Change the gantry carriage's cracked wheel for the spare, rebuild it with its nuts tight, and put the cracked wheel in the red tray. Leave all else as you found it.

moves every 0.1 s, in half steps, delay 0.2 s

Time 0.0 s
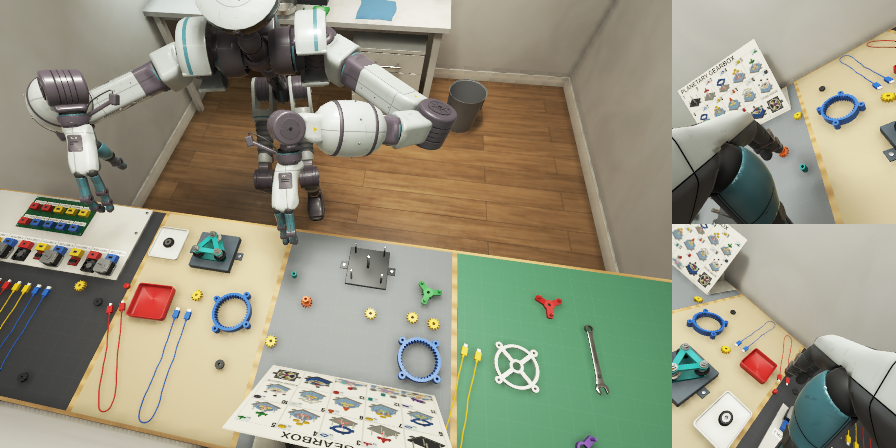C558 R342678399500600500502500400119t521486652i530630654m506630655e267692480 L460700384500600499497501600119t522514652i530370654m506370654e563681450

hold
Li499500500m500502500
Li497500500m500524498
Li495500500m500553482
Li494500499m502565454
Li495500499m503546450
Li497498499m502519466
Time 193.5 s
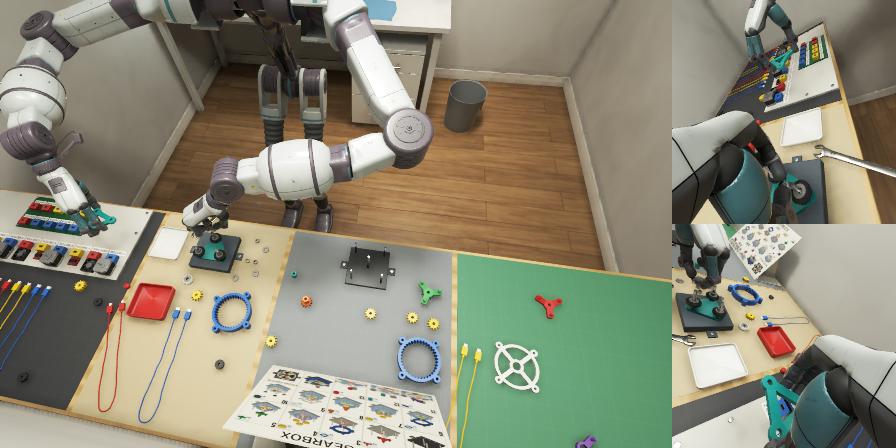C558 R314707393500600500546500411068t521513653i530600655m506601655e269646523 L398717384501600499597500524000t524458633i527430635m509445579e537653408

hold
hold
hold
L499502498506500501500
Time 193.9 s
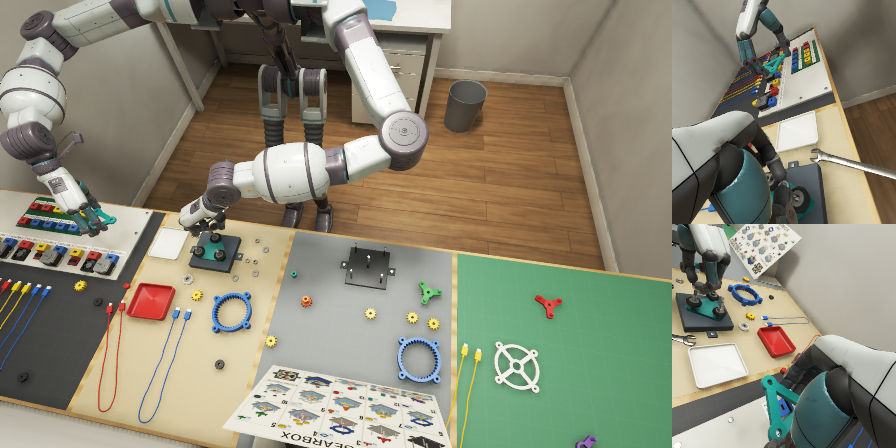C558 R314707393500600500546500411068t521513653i530600655m506601655e269647523 L397719385500600500598500521000t524458633i527430635m509445579e534654407

L500504497511500501500
L501504494518500501500
L501502494523500500500
L501502494520500499500
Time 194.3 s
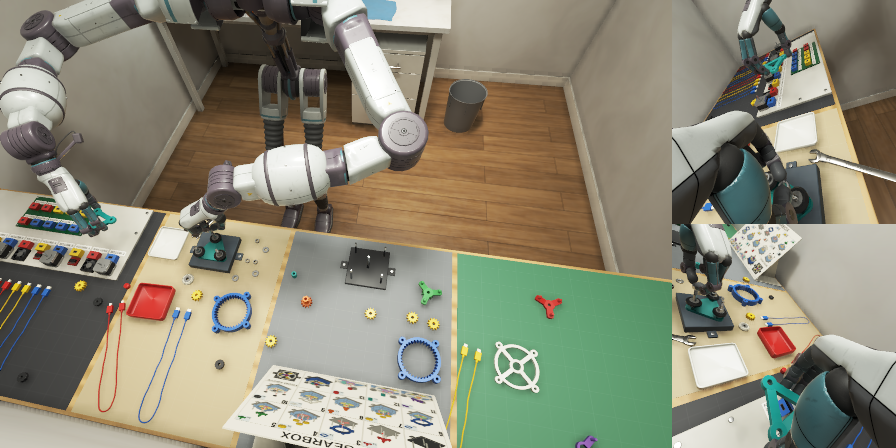C558 R314707393500600500546500411068t521513653i530600655m506601655e269646523 L397719385500600505598499520000t524458633i527430635m509445579e534654407

L501504494516500500500
hold
hold
hold
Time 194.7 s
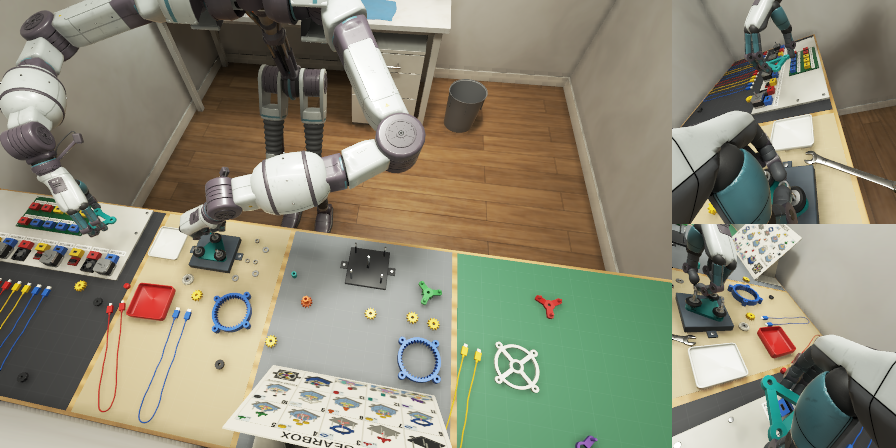C558 R314707393500600500546500411068t521513653i530600655m506601655e269646523 L397720384500598518598496520000t524458633i527430635m509445579e532655406

hold
L498504501
L498510501
L501512502
L500512500e499500498
L500512500
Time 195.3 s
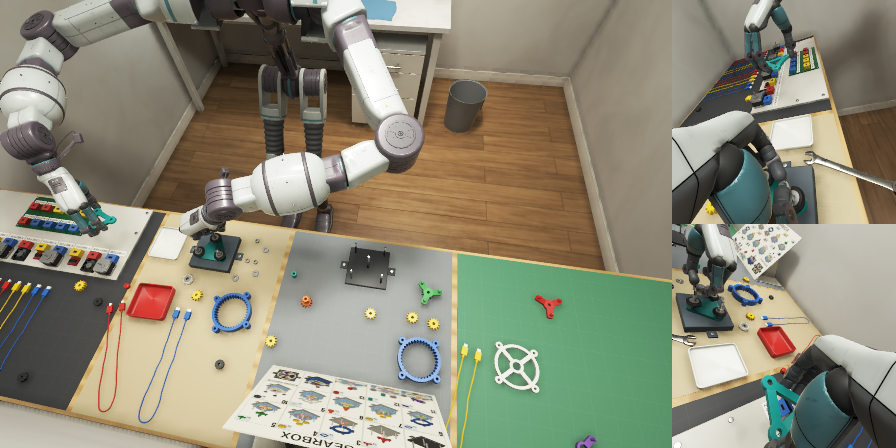C558 R314707393500600500546500411068t521513653i530600655m506601655e269646523 L397720384500598518598496520000t524458633i527430635m509445579e532656406

L500512500
L500512500
L500512500
L500512500
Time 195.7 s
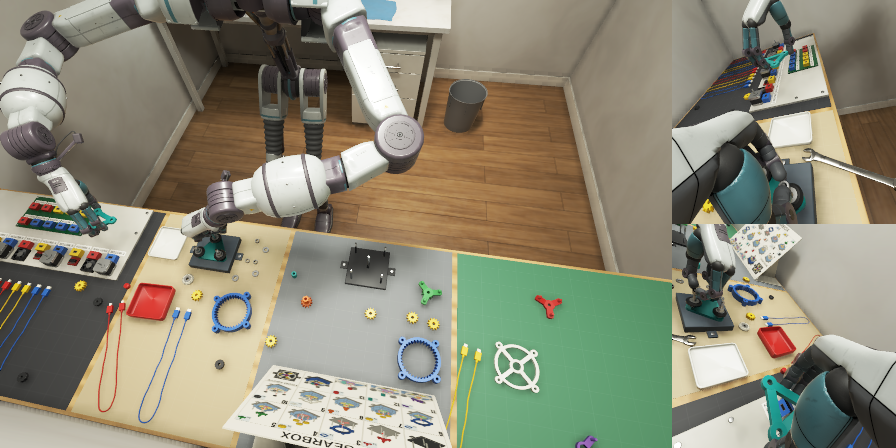C558 R314707393500600500546500411068t521513653i530600655m506601655e269647523 L397723384500598518598496520000t524458633i527430635m509445579e532656406

L500512500
L500512500
L500512500
L501512502
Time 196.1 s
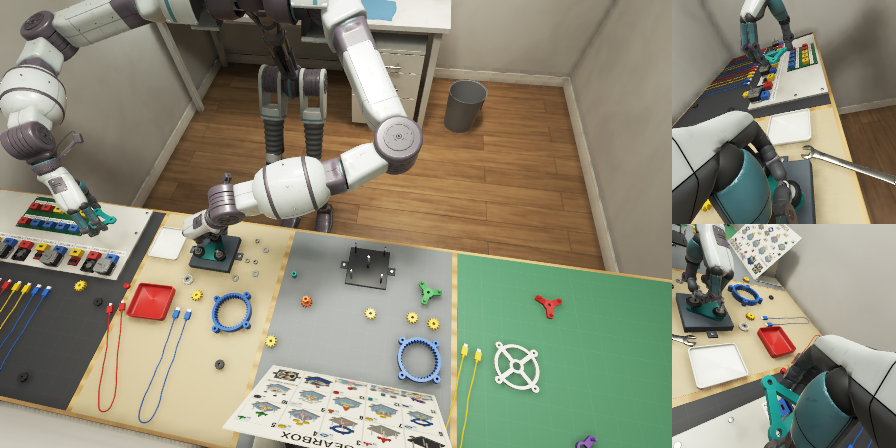C558 R314707393500600500546500411068t521513653i530600655m506601655e269647523 L397725384500598518598496520000t524458633i527430635m509445579e531657407

L500510503
hold
hold
L500500500
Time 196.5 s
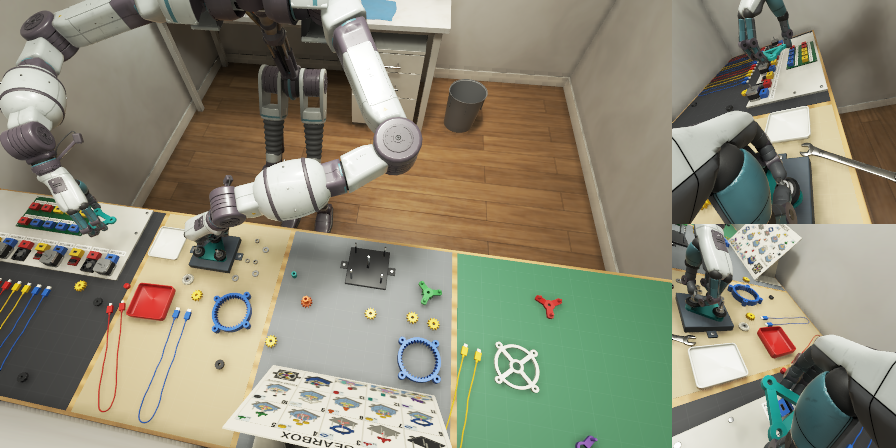C558 R314707393500600500546500411068t521513653i530600655m506601655e269647523 L397728384500598518598496520000t524458633i527430635m509445579e531659407

Li501506497
Lt500497499i500503499
L500498500t499500500i500499500
L500496500t500501500
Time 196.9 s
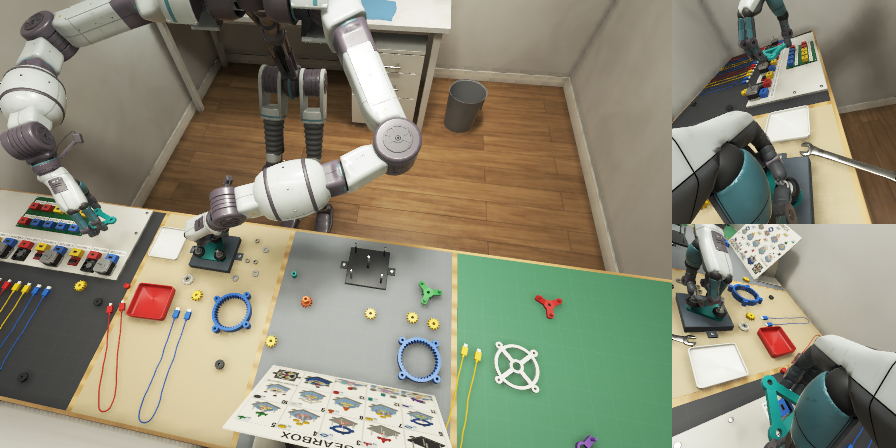C558 R314707393500600500546500411068t521513653i530600655m506601655e269647523 L397728384500598518598496520000t524458633i527430635m509445579e531659407

L500496500
L500480500t501502500i500498500
L500456500t500504500i499494500m500501506
R512500498500502500500 L503430497t500507500i499491500m500502509e511462491
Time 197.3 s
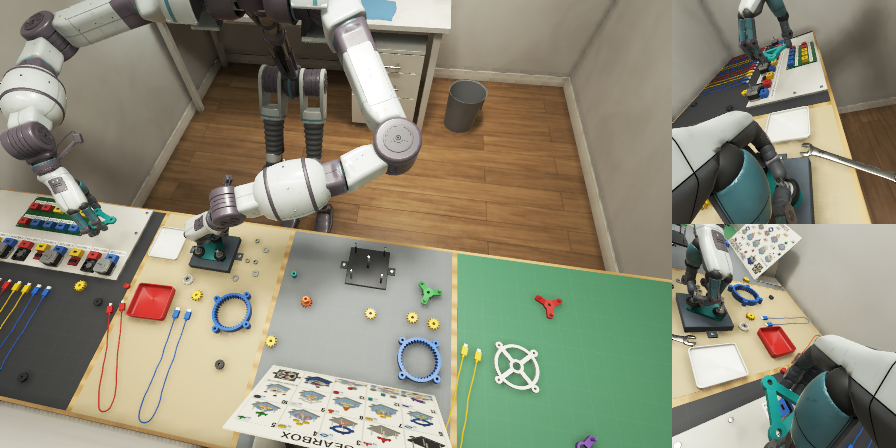C558 R314707393500600500546500411068t521513653i530600655m506601655e269647523 L397727384500598518598496520001t524459633i527429635m509445579e531659407

R532502495500508500500 L510418497500498500500t500509500i499489500m500502509e517454492
R562504491500514500500 L531428490499490498500i499492500m500500507e535456502
R590504487500520500500 L559454483496480498500t500503500m500499505e559468519
R608504484498524501500 L583478479494474499500e580478533
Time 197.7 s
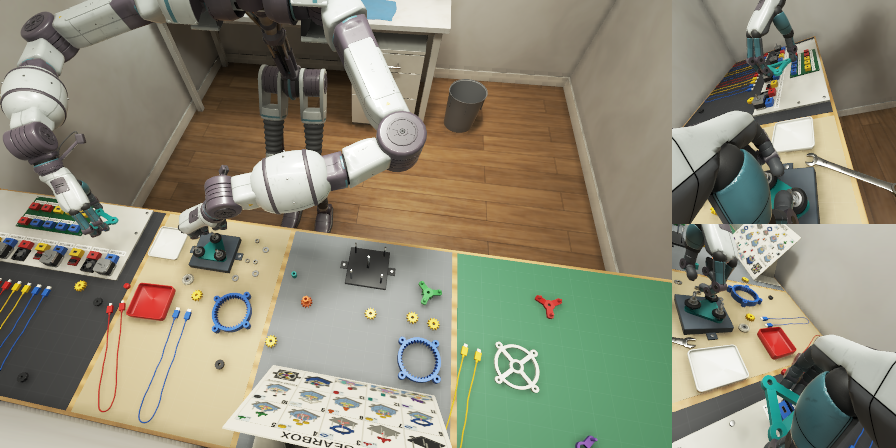C558 R316708392500600500544500410068t521513653i530600655m506601655e269648522 L397715384500598517598497521012t524466633i526420635m509447587e533652406

R617506482498526501500 L598486472492470499500e591480542
R618506484500528500500 L605490471490466498500e590480548
R617504482500528500500 L607488470492464496500m500500501e587480553
R617506482498528501500 L605490471492464496500e581482555
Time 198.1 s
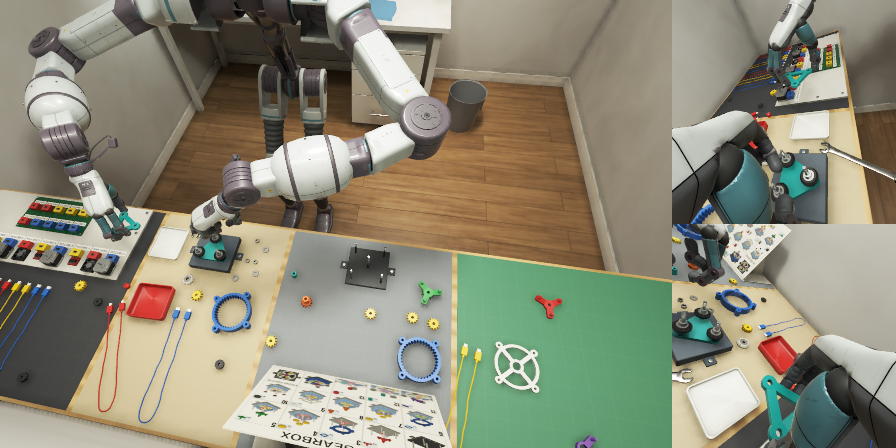C558 R337709389500600500529500404068t521513653i530600655m506601655e272657514 L412709380498599513593497537017t524469633i525415635m509446592e548647411

R617506482498526501500 L607490470492466496500e577480556
R619506481501526502500 L607490470491466495500
R619508481501526502500 L607488470492464493500
R615508484501526502500 L595490472492468493500
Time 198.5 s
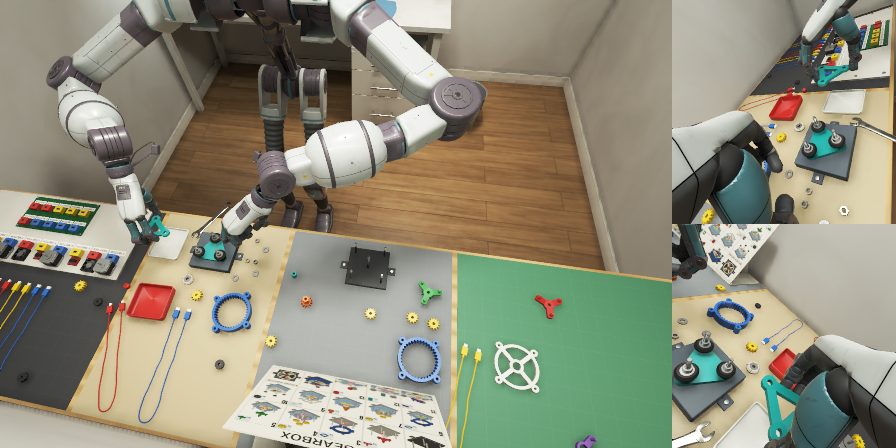C558 R361710385500600499509499400068t521513653i530600655m506601655e282672498 L434706373497600506580499560017t524469633i525415635m509446593e565643423

R608508484500526500500 L579494477495474494500
R594510486500522500500 L548496487496484495500
R574514489500516503500e566534444 L521496494
R546524493500510503500e543520468 L503500497499498498500
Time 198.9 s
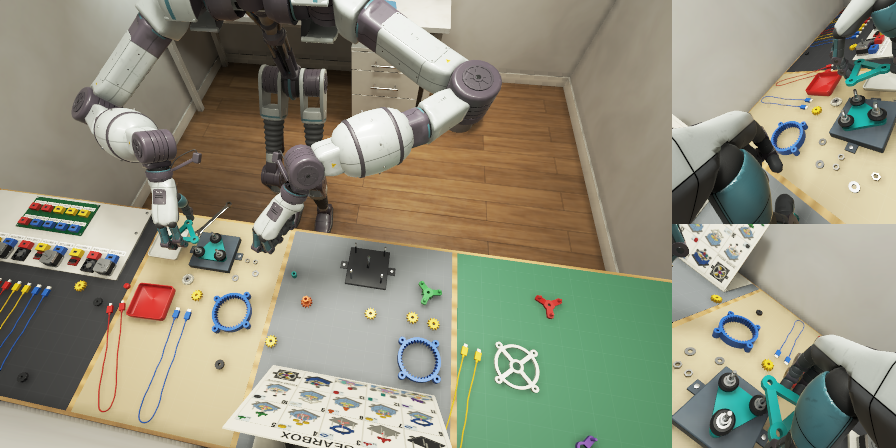C558 R384711381500600499490499400068t521513653i530600655m506601655e300686480 L454704367500600501565500576018t524469633i525415635m509446593e577640433

R523534497t503520498i500486498
R507532499500502500500
hold
hold
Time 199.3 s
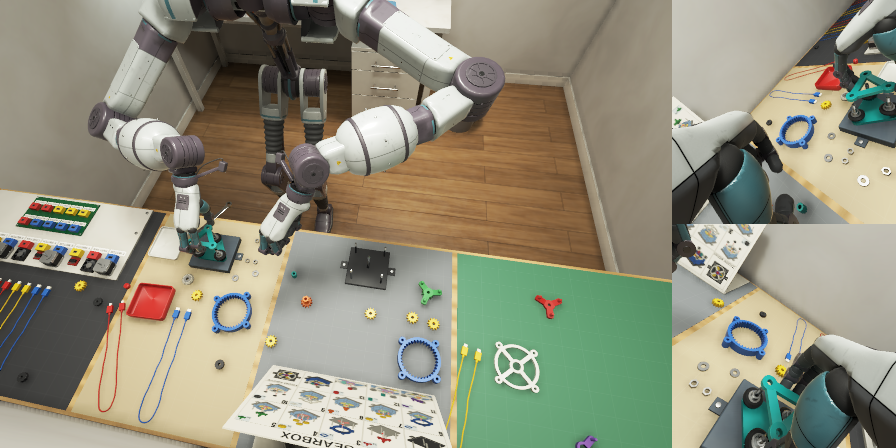C558 R395716379499600499482499402068t522513653i530600655m506601655e310692472 L457704366500600500562500578018t524469633i525415635m509446593e578640434

hold
hold
R500504500t500521498
R499508498
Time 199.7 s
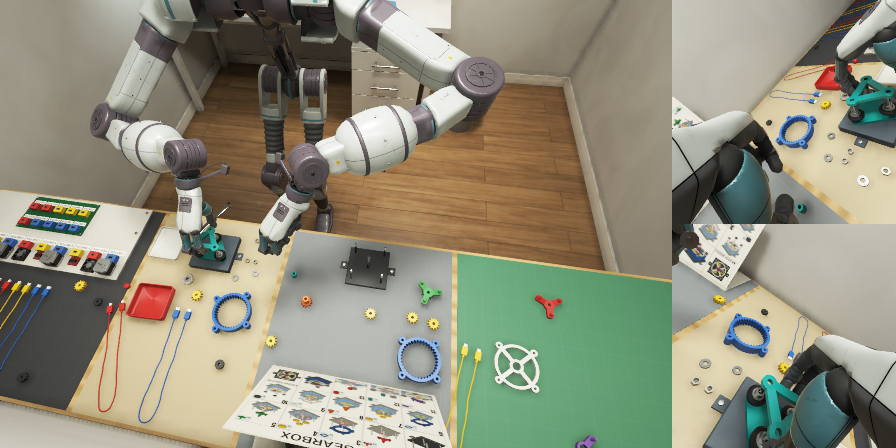C558 R395718380499600499481499402068t523513654i530600654m506601655e310693473 L457704366501600500562500578018t524469633i525415635m509446593e578640434

R500510497
R500508497
R502508499
R500510500
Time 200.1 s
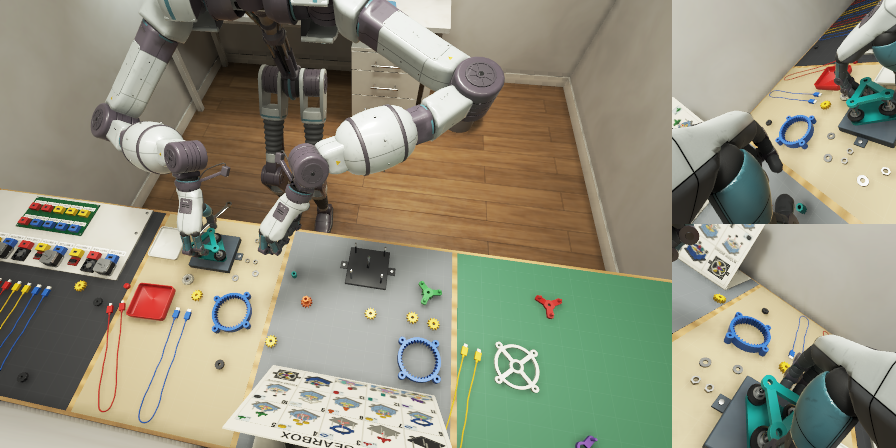C558 R395719379499600499482499402068t522513653i530600654m506601655e310693473 L457704366501600500562500578018t524469633i525415635m509446593e578640434

R498512501
R498512501
R500512500
R500512500
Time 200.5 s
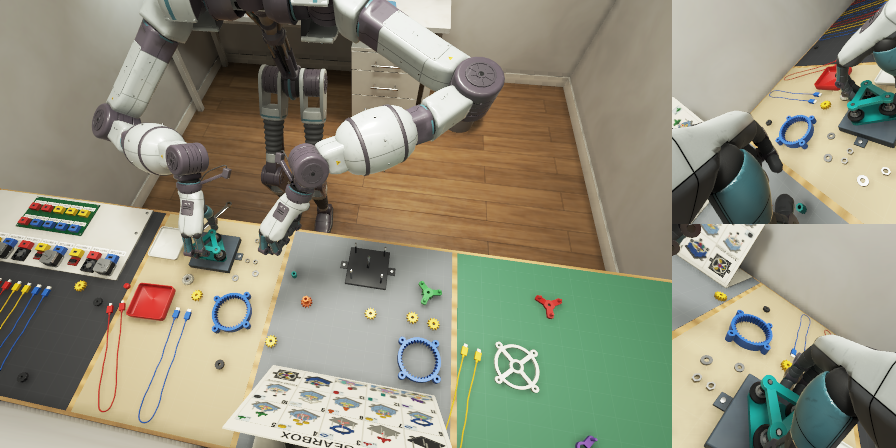C558 R395721379499600499482499402068t522513653i530600654m506601655e310694474 L457704366501600500562500578018t524469633i525415635m509446593e578640434

R500512500
R500512500
R500510500
R500506500
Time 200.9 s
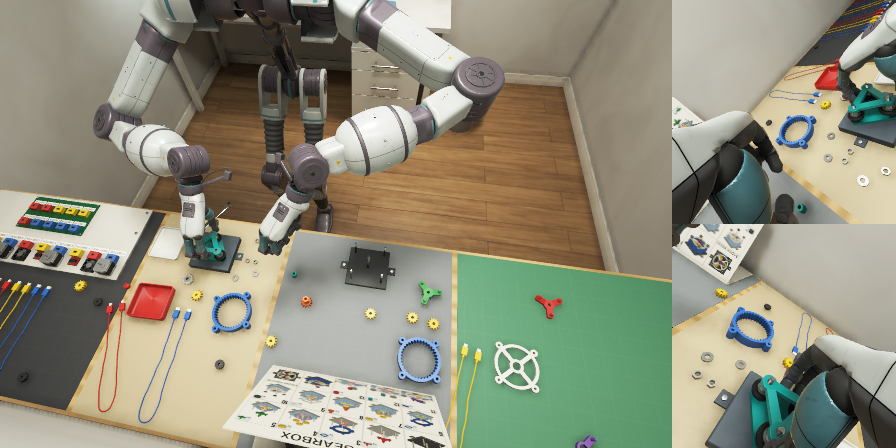C558 R395724379499600499482499402068t522513653i530600654m506601655e310695475 L457704366501600500562500578018t524469633i525415635m509446593e578640434

hold
L500500500
hold
Rt501515499i500490499m500495500
Rt500505500i500497500m500498500
Rt500499500i500501500m500501500
hold
Ri500501500m500501500
Rt500499500m500501500
Rt500497500i500503500m500503500
Rt500494500i500508500m500507500
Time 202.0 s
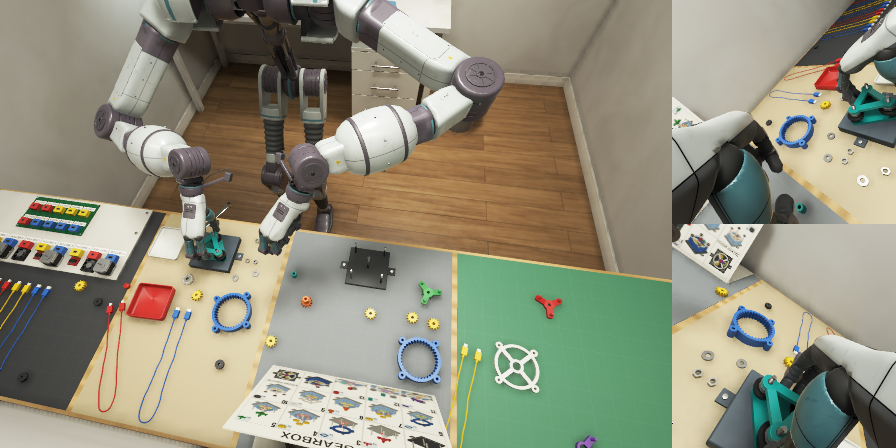C558 R395725379499600499482499402071t521511653i530602654m506603655e311695475 L457704366501600500562500578018t524469633i525415635m509446593e578640434

hold
Rt500498500
R500496500
R500474500
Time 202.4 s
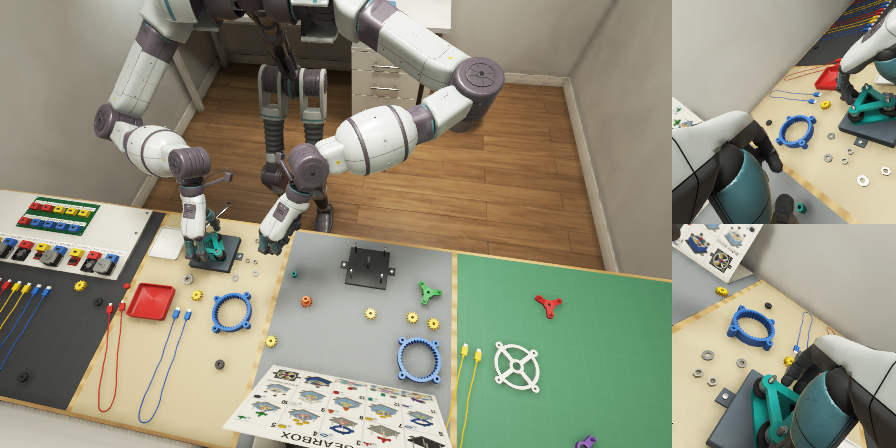C558 R395725379499600499482499402083t521506653i530609654m506609655e311695475 L457704366501600500562500578018t524469633i525415635m509446593e578640434

R500448500503500500500e497480477
R498430504507506499500e499474467
R493432511512514498500
R488456520519526495500
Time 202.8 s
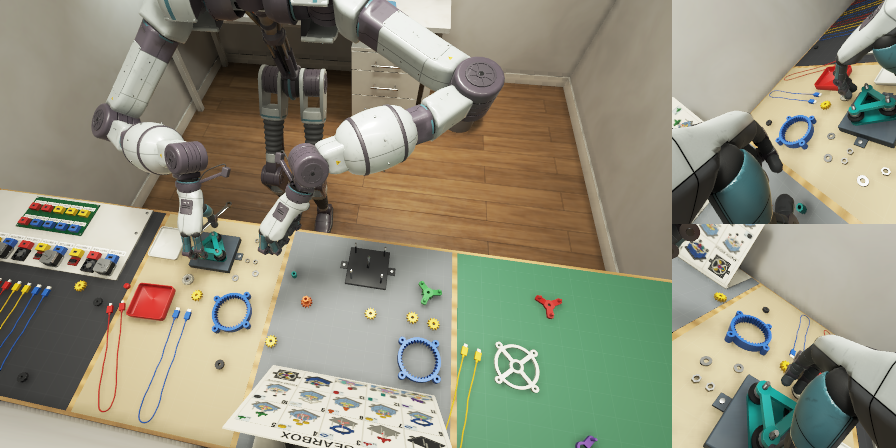C558 R395718379499600500481500402084t521506653i530610654m506610655e310694473 L457704366501600500562500578018t524469633i525415635m509446593e578640434

R483482527525534493500
R482504532530540489500e516506487
R481510536531542488500e497488490
R476512537530544486500e479472494
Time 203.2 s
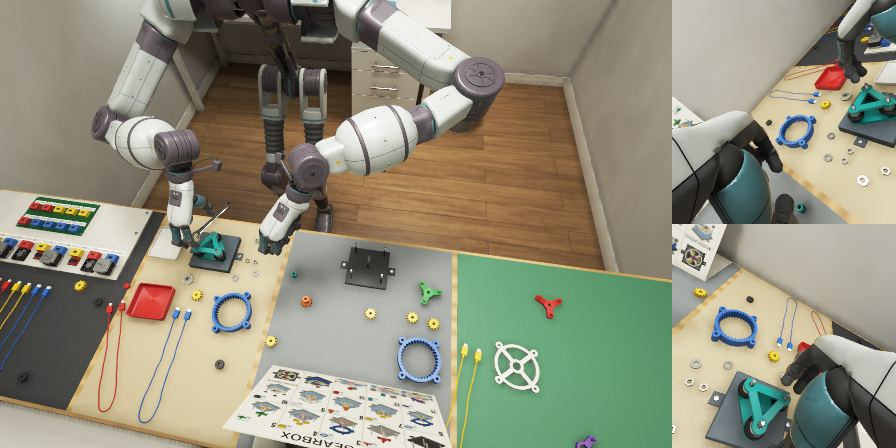C558 R393710384506599513463514408084t521506653i530610654m506610655e313692468 L457704366501600500562500578018t524469633i525415635m509446593e578640434

R473512537530546483500e467466501
R473512540528546480500e460468511
R473512540525546477500e463484527
R474514541524546475500e474508544
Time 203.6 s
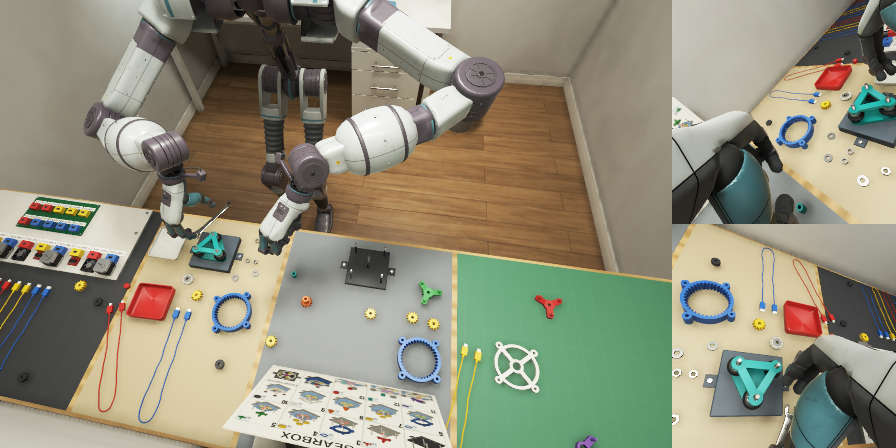C558 R390712392521594527443534425084t521506653i530610654m506610655e310688468 L457704366501600500562500578018t524469633i525415635m509446593e578640434

R473514543523546474500
R474514544520544471500
R474516544517544471500
R475516546514544470500
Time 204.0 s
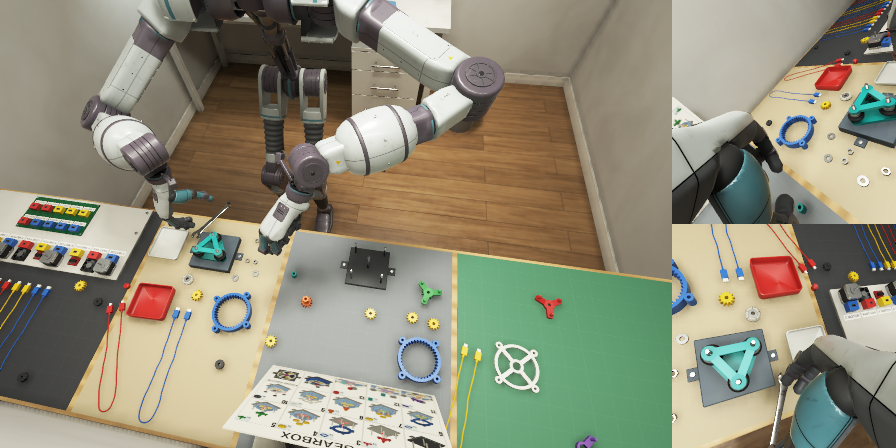C558 R385714402550582530430558458084t521506653i530610654m506610655e304688476 L457704366501600500562500578018t524469633i525415635m509446593e578640434

R474514547512544470500 L498500501
R475514549509544467500 L489508506500492500500
R475516549506544467500 L480518511500482500500e485510484
R477516547505544468500e470504625 L468528518500474500500
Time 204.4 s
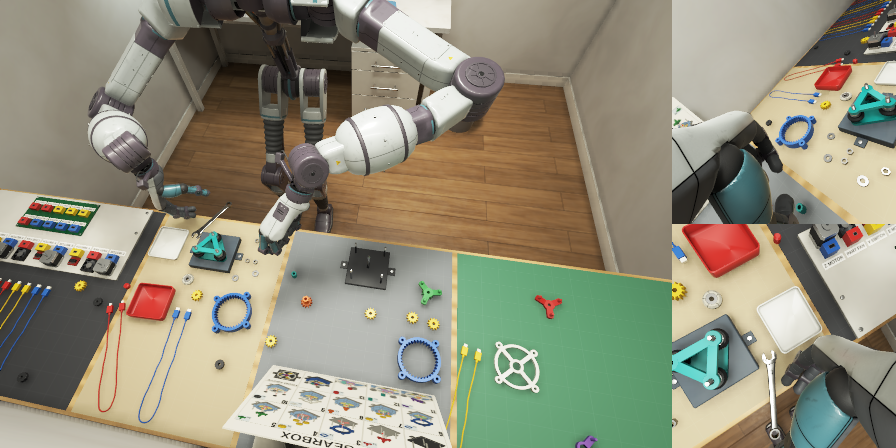C558 R382717409571568519435574482084t521506653i530610654m506610655e299694494 L457704366501600500562500578018t524469633i525415635m509446593e578640434

R478516546502544468500e472496628 L464532522500470500500
R480514545499540470500e479492630 L461532521499468498500
R484516544496538473500 L464534522500470497500
R486510540494536474500 L465526521499472498500
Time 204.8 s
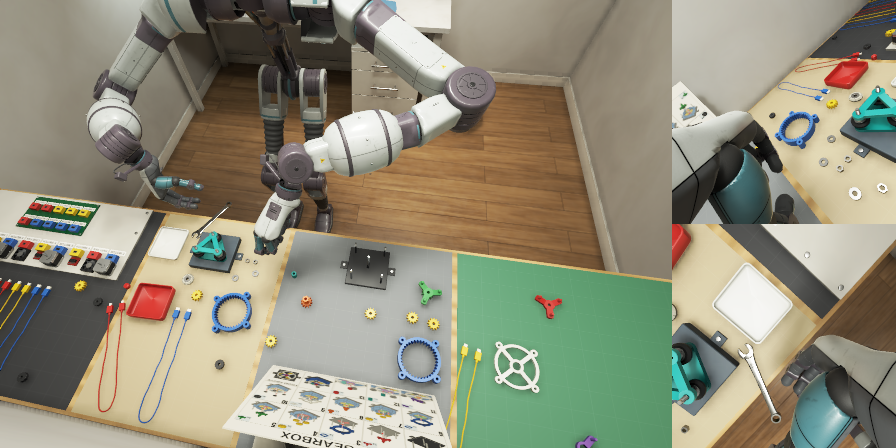C558 R378719419589546492454589504084t521506653i530610654m506610655e293695519 L450709370500600500546500589018t524469633i525415635m509446593e573643430

R486514540493534475500 L468530521500472500500
R486514540493534475500 L468530518499472498500
R486514537491534476500 L468530518499472498500
R489514537490534478500 L465530518499472498500
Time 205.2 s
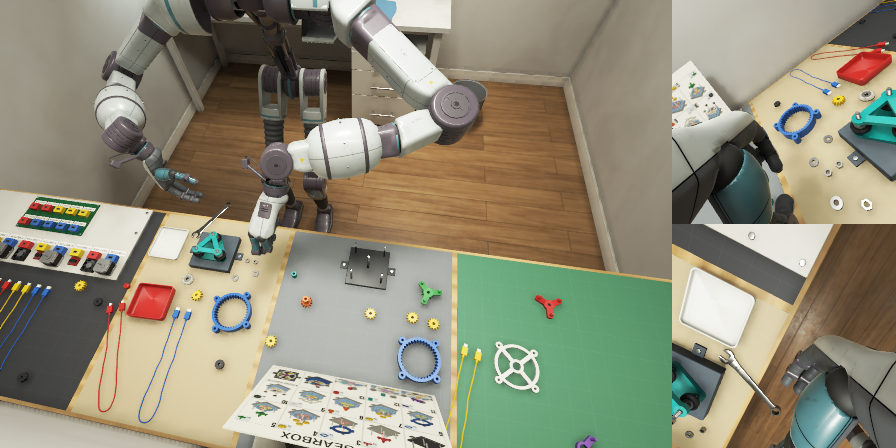C558 R375721426590528468473596509084t521506653i530610654m506610655e292694545 L443716374500600500526500596018t524469633i525415635m509446593e565651425

R489524534489532480500e574532620 L467538519500474500500
R491548533489528483500e591540612 L470558517499476498500
R495570525491524486500e585538588 L477576513500482497500
R505580509 L488576507500490497500
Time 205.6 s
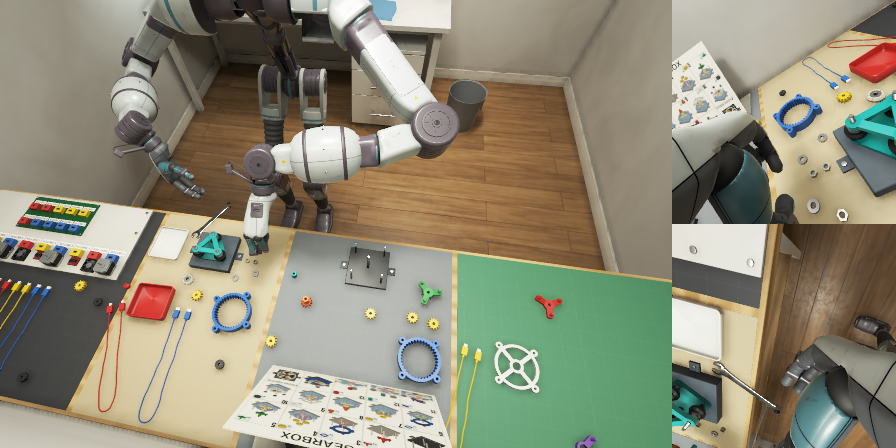C558 R372723432585513449488599507084t521506653i530610654m506610655e301696569 L437721377500600500510500600018t524469633i525415635m509446593e555660421

R520574489497506497500 L498558501e491524505
R542550466 L500530500e498506504
R559530455 L502510499e501500502
R560512454501500502500 Le503500500
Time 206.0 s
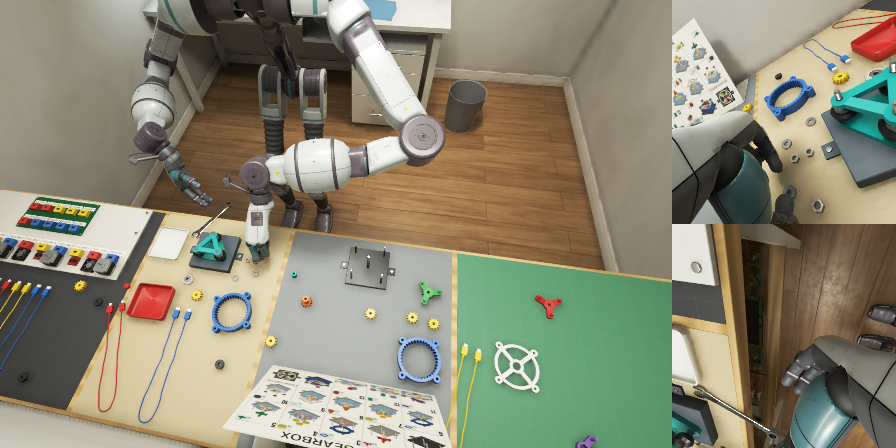C558 R374739433579505439496600503084t521506653i530610654m506610655e314703580 L435736379501600500501500600018t524469633i525415635m509446593e549669421

R551508464
R529500479
hold
hold
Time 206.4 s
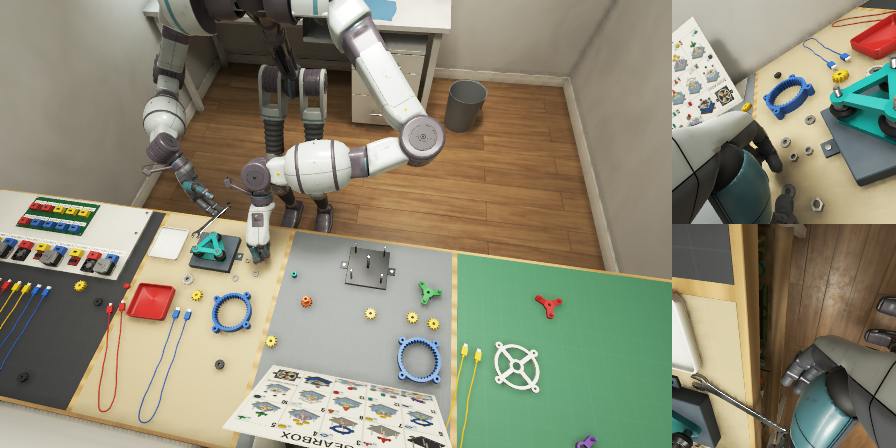C558 R385742424579505439496600503084t521506653i530610654m506610655e321713570 L435737379501600500501500600018t524469633i525415635m509446593e549669421

R498500501
L500502500
L500506500
L500510500
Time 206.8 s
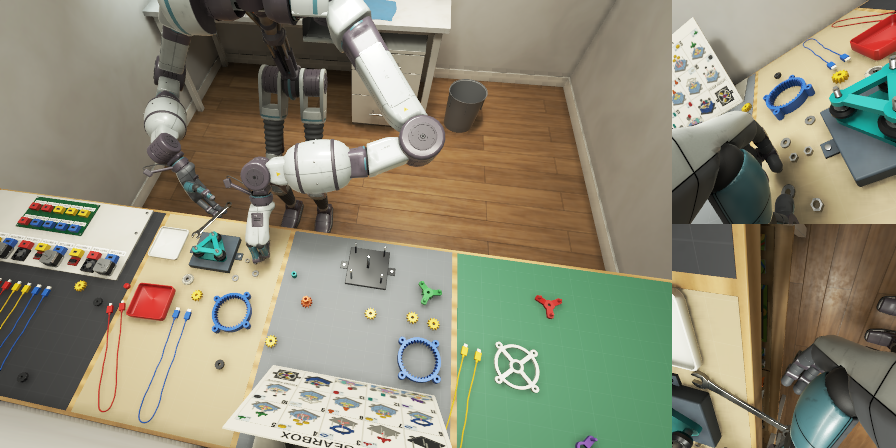C558 R385742424579506439495600503084t521506653i530610654m506610655e322714569 L435737379501600500501500600018t524469633i525415635m509446593e549669421

L500512500
L499512498
L500512500
L500512500
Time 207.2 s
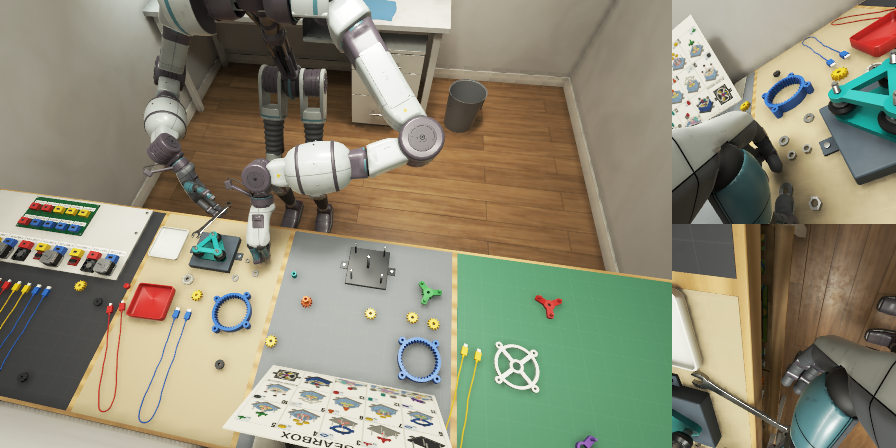C558 R385742424579506439495600503084t521506653i530610654m506610655e322714569 L435739379501600500501500600018t524469633i525415635m509446593e549669421

L502514499
L500514500
L500512500
L500512500
